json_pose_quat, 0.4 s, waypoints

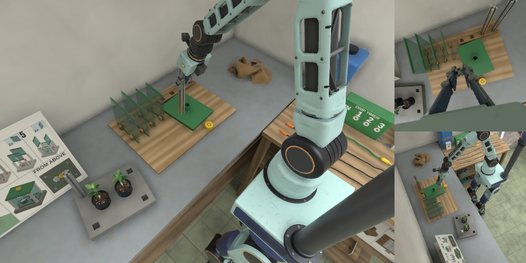R 543 -80 259, 38 -2 -92, -5 -100 0, 19. Base. Camera 35 426 869, 39 -48 -78, -73 -69 6
{"arm": {"position": [0.543, -0.080, 0.259], "rotation": [0.005, 0.981, -0.025, 0.194], "gripper": 0.019}, "base": [0.000, 0.000, 0.000]}

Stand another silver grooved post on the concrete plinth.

{"arm": {"position": [0.443, 0.034, 0.262], "rotation": [0.009, 0.981, -0.046, 0.188], "gripper": 0.007}}
